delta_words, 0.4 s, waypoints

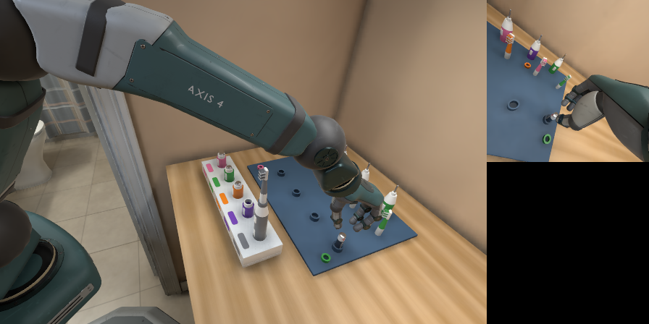R 217 389 314, 0 100 0, 99 0 11, 19, tips 15 30 125, 22 64 125, 4 64 125. Base. Camera 485, 1 61 79, 100 -2 0

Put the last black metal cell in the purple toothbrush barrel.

R down 30 near 1 tipaway 0 close 6t500505500i500495500m500495500 B500500500
